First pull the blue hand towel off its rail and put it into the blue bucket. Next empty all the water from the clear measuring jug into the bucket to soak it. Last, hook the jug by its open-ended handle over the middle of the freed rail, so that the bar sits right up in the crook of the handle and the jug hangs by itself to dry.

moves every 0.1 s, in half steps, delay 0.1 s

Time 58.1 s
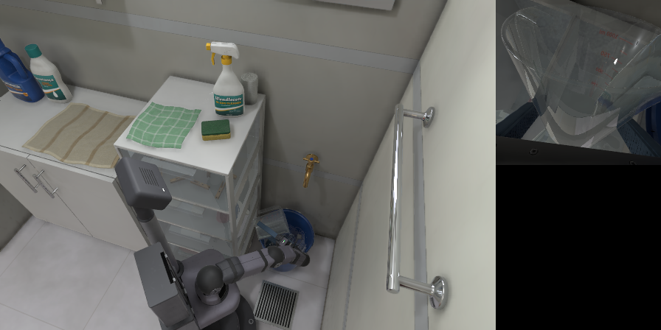C550 R516875460423492563508597523121e528822392

R502492512499506510500
R502494512499506510500
R502492512499506510500
R502492512498508512500
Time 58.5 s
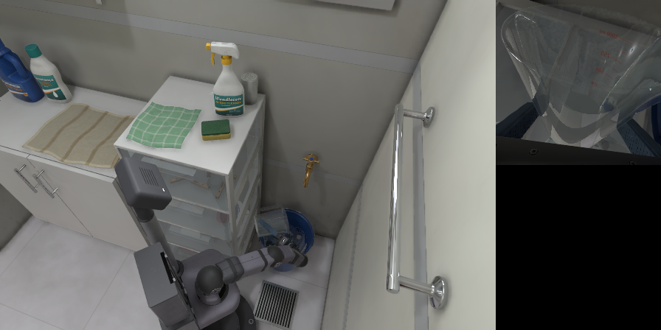C550 R517873463428486568501598522121e528822393

R502492514496508512500
R504492515496508514500
R504490515498506514500
R504492515498508514500
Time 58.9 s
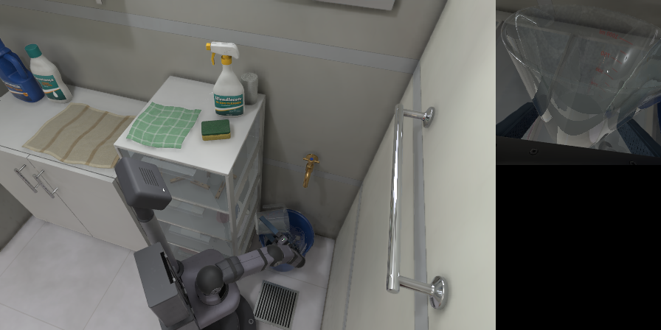C550 R517871465433481572493598519121e528822394

R506492517498508514500
R506492517498508514500
R508492517498510516500
R509490518496510516500
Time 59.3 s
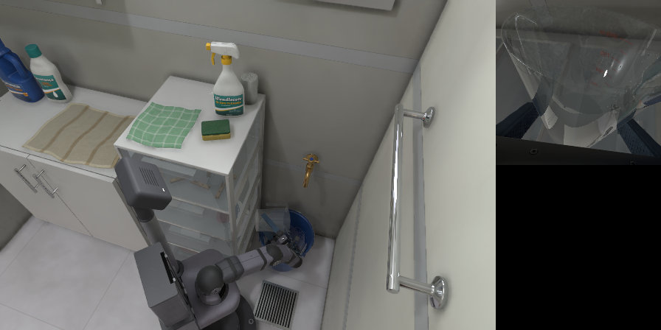C550 R519870469439475575484597519120e527823395

R511490520498510514500
R513488520498510514500
R511490518498510512500
R512490514499508510500
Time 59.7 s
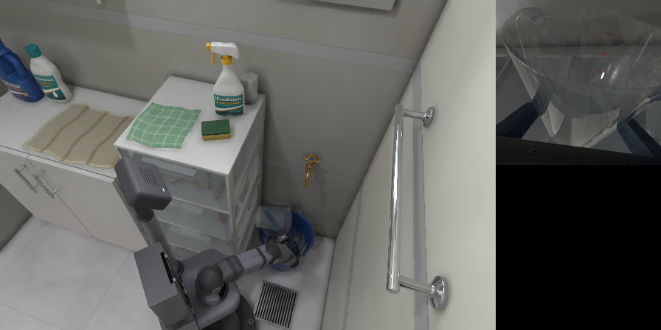C550 R521867473448471580474595518120e526822396

R509494509501506506500
R505496507501504504500
R501498504500502502500
hold
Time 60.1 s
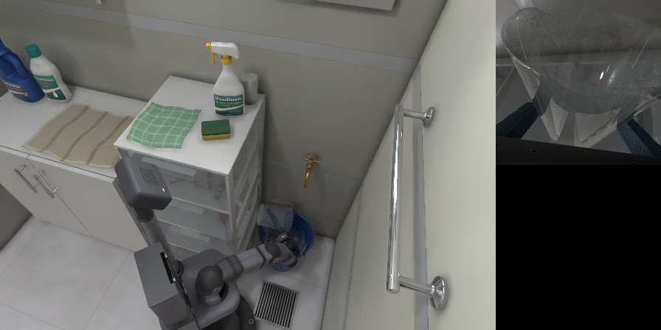C550 R523866475453468582471594520120e526822397

hold
hold
hold
hold
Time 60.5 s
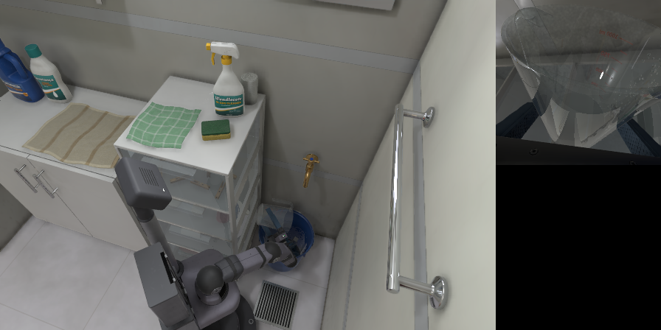C550 R523866475453468582471594519120e526821397

hold
hold
hold
hold
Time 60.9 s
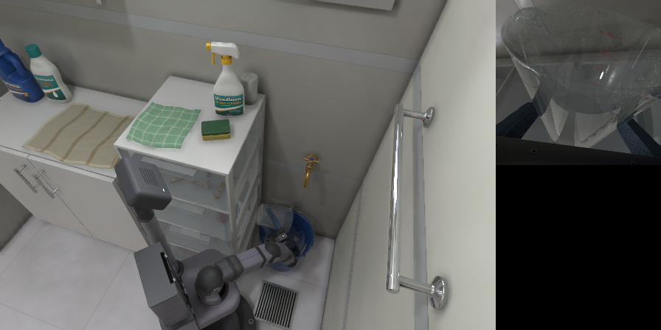C550 R523866475453468582471594519120e526822397

hold
hold
hold
hold
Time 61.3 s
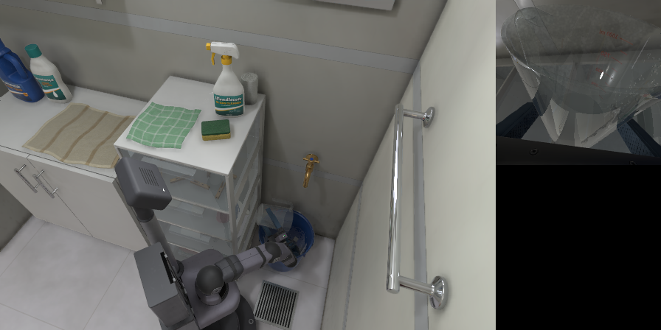C550 R523866475453468582471594519120e526822397

hold
hold
hold
hold
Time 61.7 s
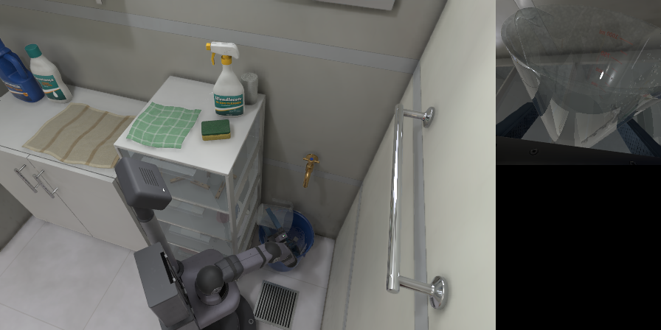C550 R523866475453468582471594519120e526822397

hold
hold
hold
hold
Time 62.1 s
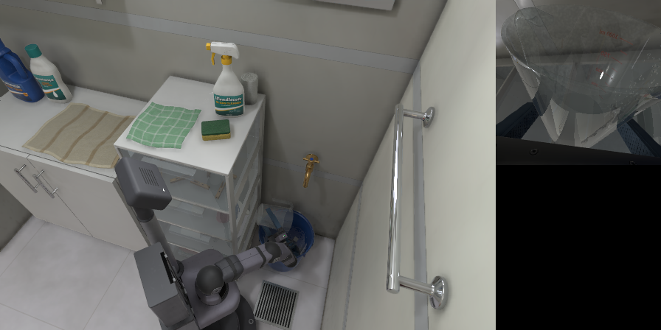C550 R523866475453468582471594519120e526822397

hold
hold
hold
hold
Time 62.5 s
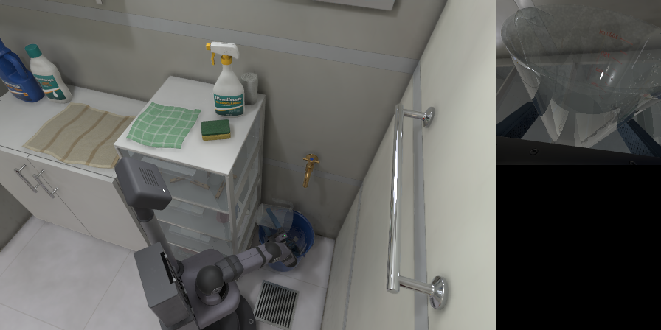C550 R523866475453468582471594519120e526822397

hold
hold
hold
hold
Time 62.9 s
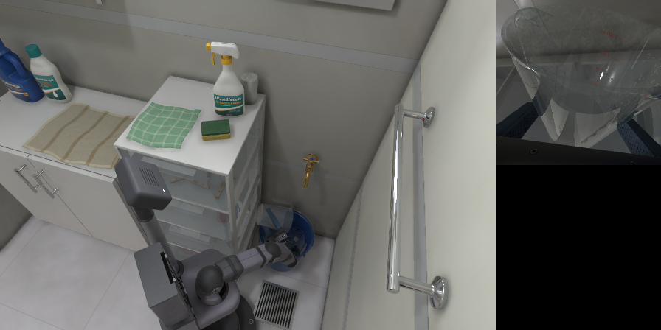C550 R523866475453468582471594519120e526822397

hold
hold
hold
hold
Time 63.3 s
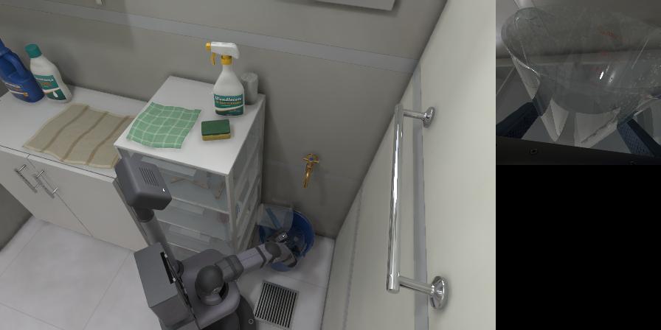C550 R523866475453468582471594519120e526822397

hold
hold
hold
hold
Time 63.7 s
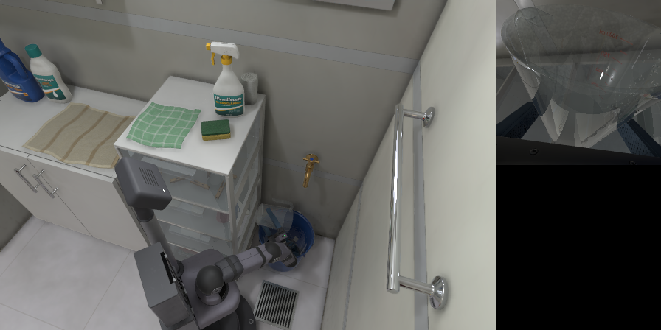C550 R523866475453468582471594519120e526822397

hold
hold
hold
hold
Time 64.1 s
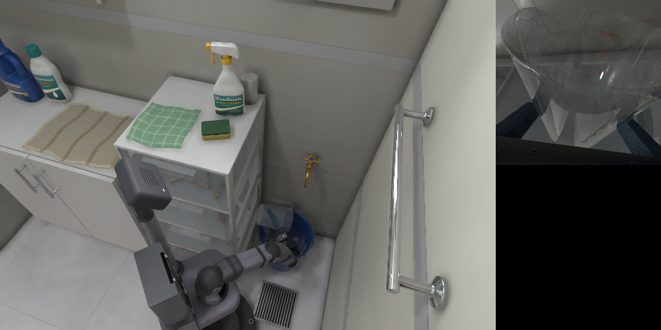C550 R523866475453468582471594519120e526822397

hold
hold
hold
hold
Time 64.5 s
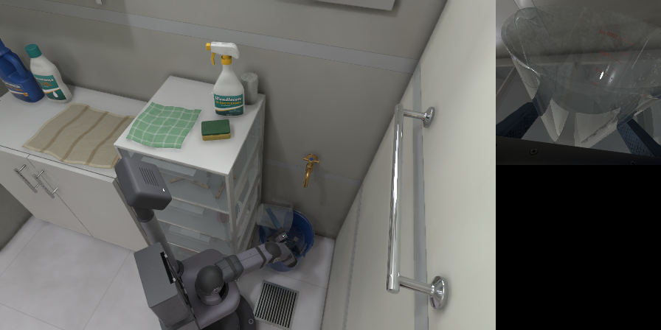C550 R523866475453468582471594519120e526822397

hold
hold
hold
hold
